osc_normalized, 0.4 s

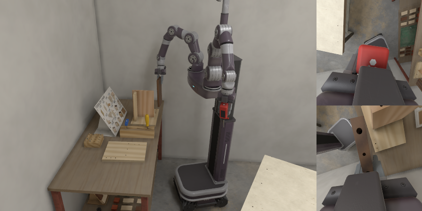R 322 -369 1072, 8 23 -97, 91 -42 -3, 22. L 88 469 1195, 1 1 -100, 77 -64 0, 46. Base. Camera 719 1699 1908, -16 -88 -45, -98 18 0

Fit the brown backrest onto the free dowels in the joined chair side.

[0.137, -0.154, -0.225, 0.030, -0.043, 0.199, 1.00, 0.003, -0.002, 0.001, 0.000, 0.000, 0.000, 0.24, 0.000, 0.000, 0.000]
